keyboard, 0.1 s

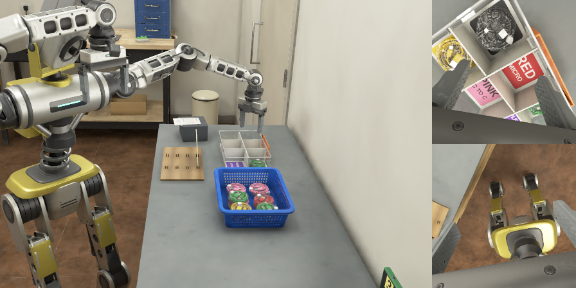R -284 385 1168, 0 100 0, -69 0 -72, 110. L 168 694 1723, 0 100 1, 77 0 -63, 77. Base. Camera 805, 1 41 91, 100 -4 0

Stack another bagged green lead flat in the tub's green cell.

L> a3 f1 s23
